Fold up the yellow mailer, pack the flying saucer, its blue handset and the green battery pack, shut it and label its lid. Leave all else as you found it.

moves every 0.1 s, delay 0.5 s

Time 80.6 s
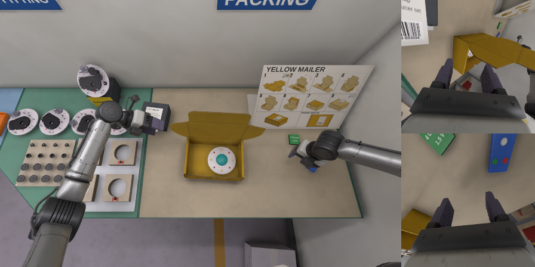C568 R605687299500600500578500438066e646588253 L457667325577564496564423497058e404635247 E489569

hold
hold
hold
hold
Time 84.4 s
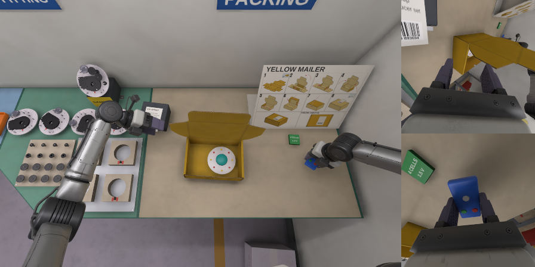C568 R612690299499600500580501440044e646587252 L457666325577564496564423497058e404635247 E489569

R439494499501488502500e477528523
R439495499500488501500
R439495502500488501500
R439497503500490502500
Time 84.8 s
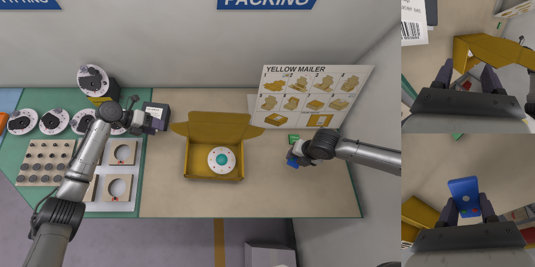C568 R588682299497600501589503455044e644590255 L457666325577564496564423497058e404635247 E489569

R439499505501492502500
R439501507501493501500e455527527
R439501509500494501500e452523528
R439501509500494501500
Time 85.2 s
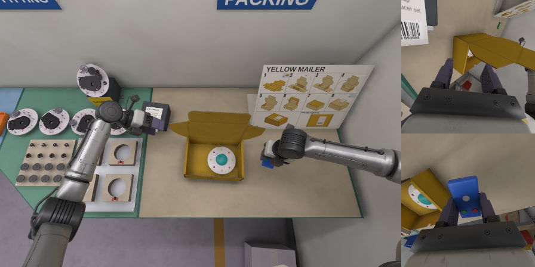C568 R561680299495600501596505472044e634603265 L457666325577564496564423497058e404635247 E489569

R440501508501494501500
R440501508501494501500
R440504508
R445507508500498500500e446509513
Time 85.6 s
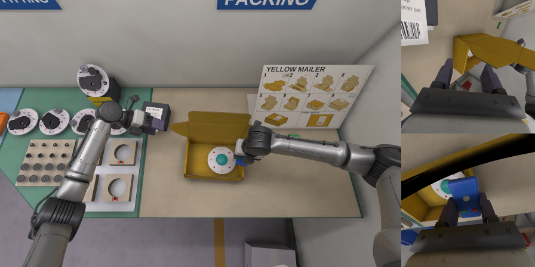C568 R535680302493600501598507484044e617616276 L457666325577564496564423497058e404635247 E489569

R465505504
R489501502
hold
hold
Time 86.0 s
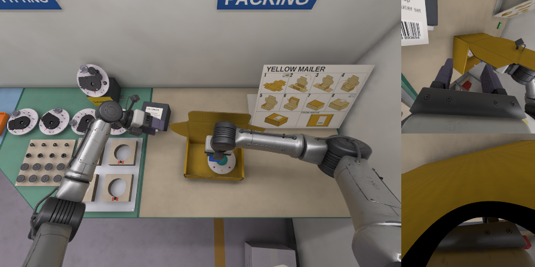C568 R505681306492600500599509492044e588626287 L457666325577564496564423497058e404635247 E489569

hold
R499500500
hold
R499500500
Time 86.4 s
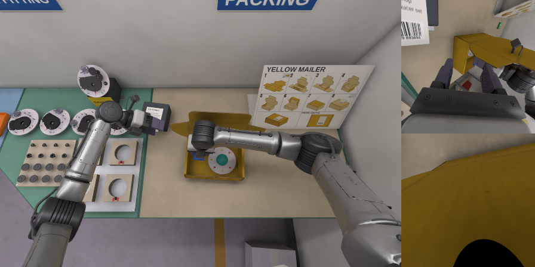C568 R496682307492600500599508493044e579628289 L457667325577564496564423497058e404635247 E489569

hold
hold
hold
R501513500
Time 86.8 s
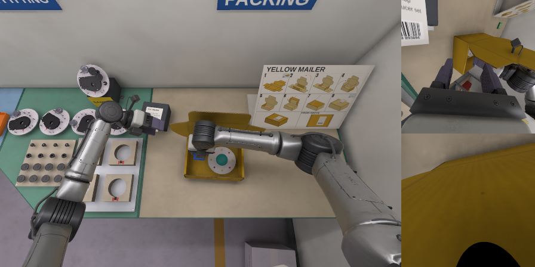C568 R496682307491600500599509493044e579628289 L457667325577564496564423497058e404635247 E489569

R501525500
R500532499
R499532500
R500531500
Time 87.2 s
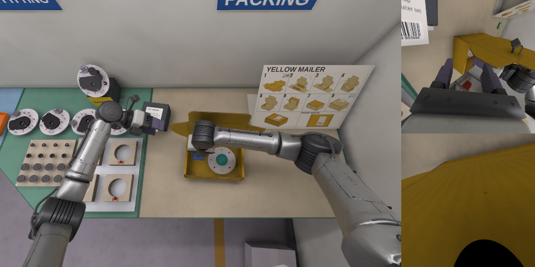C568 R496682307491600500599509493044e579628289 L457667325577564496564423497058e404635247 E489569

R500528501
R500522502
R500515503
R501507503e499500502
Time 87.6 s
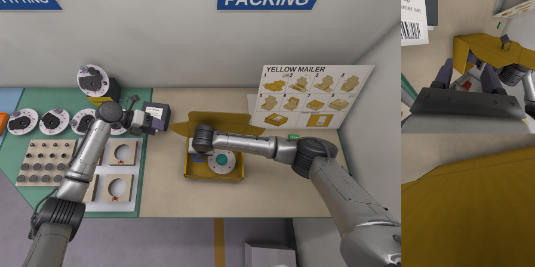C568 R496693307492600500599508493044e578631287 L457667325577564496564423497058e404635247 E489569

Re500498503
hold
R500500500
R500500500500500500510
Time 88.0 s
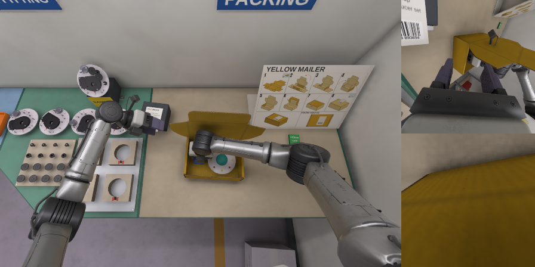C568 R496704308492600500599508493044e574634283 L457667325577564496564423497058e404635247 E489569

R500500500500500500507
hold
hold
hold
hold
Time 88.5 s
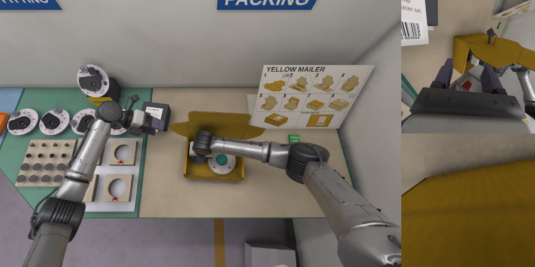C568 R496705308492600500599508493044e574634284 L457666325577564496564423497058e404635247 E489569

R500498500
R500484500
R500468499
R499457495
R502455489
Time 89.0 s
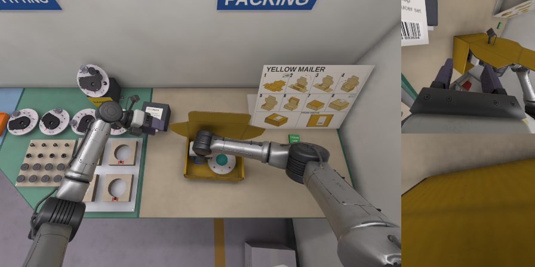C568 R496705308492600500599508493051e574634284 L457666325577564496564423497058e404635247 E489569

R519465487e526488504
R538479488e540487498
R554491490500500499500e550487491
R560497491e554485486
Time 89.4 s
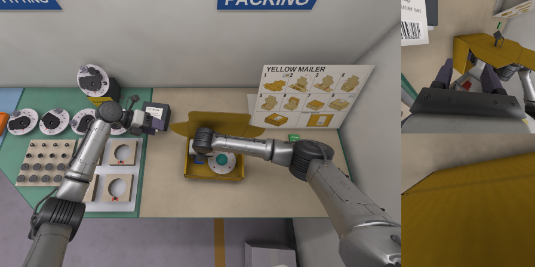C568 R496696308491600501599509493051e576632285 L457666325577564496564423497058e404635247 E489569

R561499492499500499500
R561498492
R561498492500500499500
R560498492500500498500
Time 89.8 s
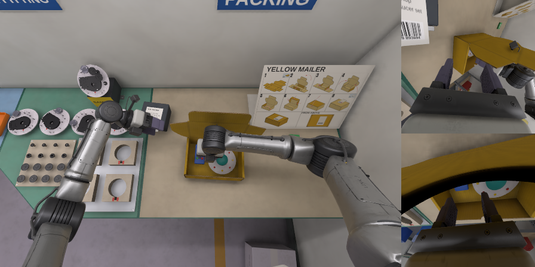C568 R507683303491600501599509493051e587627287 L457666325577564496564423497058e404635247 E489569

R561498492
R560498495500499499500
R557502506500499499500e531467482
R553506519499500498500
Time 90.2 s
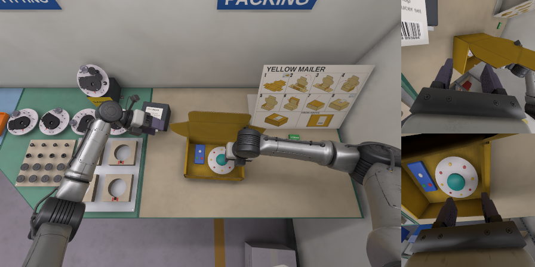C568 R533681299493600501600507493051e611620279 L457666325577564496564423497058e404635247 E489569

R550508530500500498500
R548509535500499498500
R548510536500499498500
R547510537500500498500
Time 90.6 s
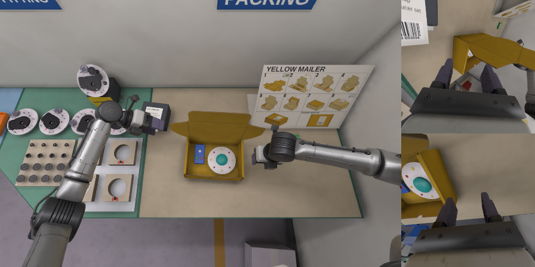C568 R559681296495600501600505494051e630607268 L457666325577564496564423497058e404635247 E489569

R548510537500500498500
R546511536500500498500
R538515530
R527518521
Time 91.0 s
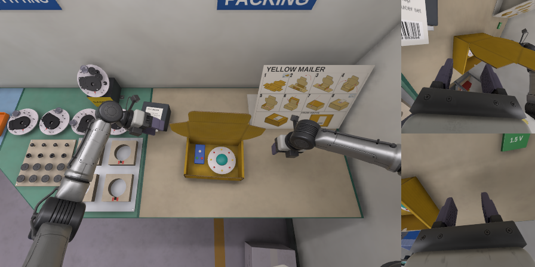C568 R581685309497600500600503495051e637598264 L457667325577564496564423497058e404635247 E489569

R513514510
hold
hold
hold
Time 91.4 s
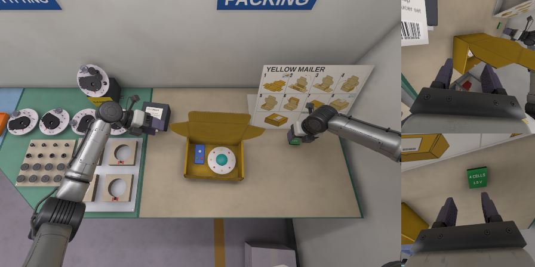C568 R603690326500600499600500495051e635599267 L457666325577564496564423497058e404635247 E489569

R498507499500501500517
R497514499500502500500
R497519499500502500500e492509505
R499521499
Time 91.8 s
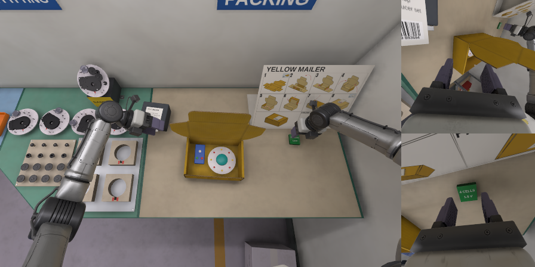C568 R607694329500600500600500495051e634601268 L457666325577564496564423497058e404635247 E489569

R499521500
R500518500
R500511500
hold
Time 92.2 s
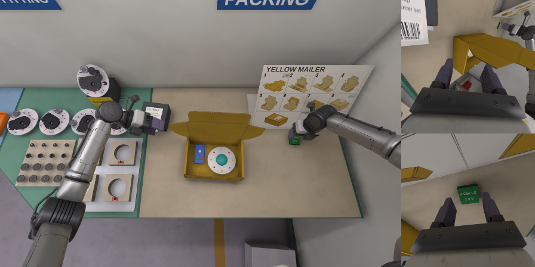C568 R606698329500600500600500493060e633603268 L457666325577564496564423497058e404635247 E489569

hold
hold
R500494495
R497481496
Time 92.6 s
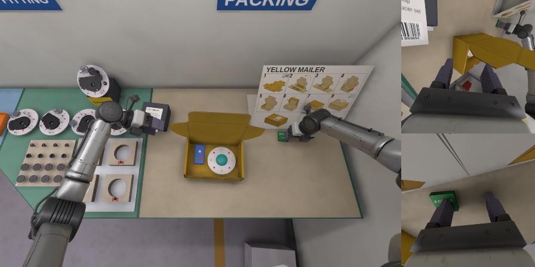C568 R606704329499600500600501492068e629607270 L457667325577564496564423496058e404635247 E489569

R486477505500503498500
R474483511500506499500
R471493511500506499500
R477500507500504499500
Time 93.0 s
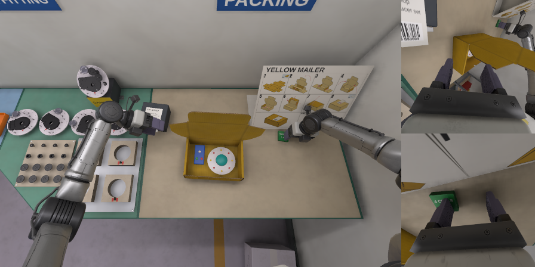C568 R606704329498600500600502492068e629607269 L457667325577564496564423497058e404635247 E489569

R490501504500502500500
R497500502
hold
hold
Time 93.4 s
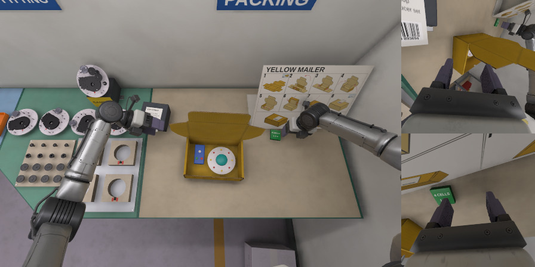C568 R598696331500600500599500487068e630604270 L457666325577564496564423497058e404635247 E489569

hold
hold
R501500499
R502500499
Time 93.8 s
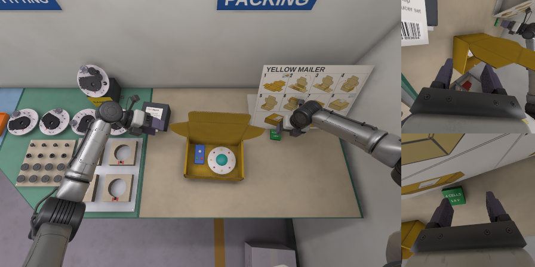C568 R594697333500600500599500484068e627606273 L457667325577564496564423497058e404635247 E489569

hold
hold
hold
R484501502
R471503504500501500500
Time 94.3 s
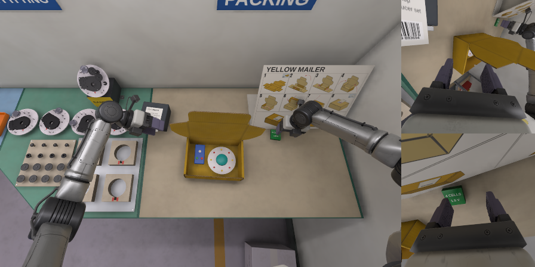C568 R594697333500600500599500484068e627606273 L457667325577564496564423497058e404635247 E489569

R476502503
R492501501
hold
R501500500
hold
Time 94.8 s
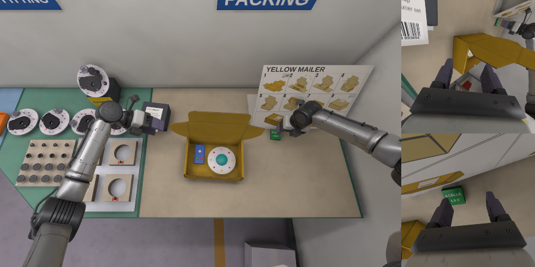C568 R590697333500600500599500484068e625608274 L457667325577564496564423497058e404635247 E489569

hold
R500501500500499500500
R501509500e497502503
R500518500e493506504
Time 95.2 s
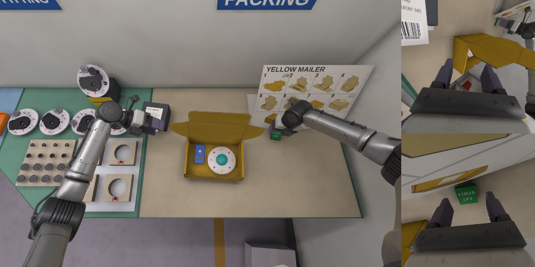C568 R587698334500600500599500483068e624609275 L457667325577564496564423497058e404635247 E489569

R499520500
R500518500
R500511500
hold
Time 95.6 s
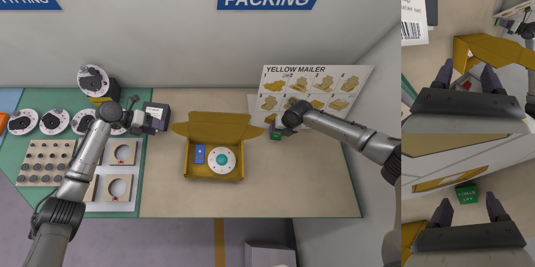C568 R586698334500600500599500484068e624609275 L457667325577564496564423497058e404635247 E489569

R500500500
hold
R500500500500500500473
hold
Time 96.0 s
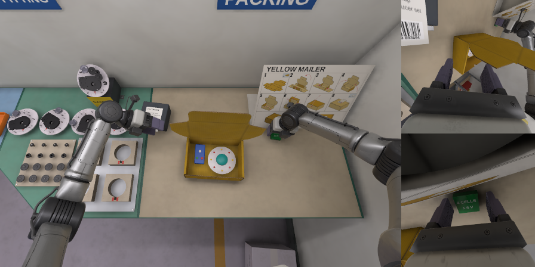C568 R586705334500600500599500484068e620612276 L457666325577564496564423497058e404635247 E489569

hold
hold
hold
hold
hold
